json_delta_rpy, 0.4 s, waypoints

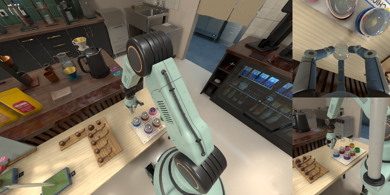R 462 26 68, 1 0 -100, -4 100 0, 40, tips 0 -28 146, 24 14 146, -25 14 146. Base. Camera 35 169 754, 52 -34 -78, -54 -84 0

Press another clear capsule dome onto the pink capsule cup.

{"arm": {"position": {"x": -35.4, "y": -57.7, "z": 44.4}, "rotation": {"roll": 0.0, "pitch": 0.2, "yaw": 0.5}, "grip": 0.18, "thumb": {"thumb_x": 0.0, "thumb_y": 14.5, "thumb_z": -6.3}, "index": {"index_x": -18.7, "index_y": -11.7, "index_z": -9.3}, "middle": {"middle_x": 18.3, "middle_y": -10.5, "middle_z": -8.3}}, "base": {"forward": -0.5, "left": 0.0, "turn_left": 0.0}}
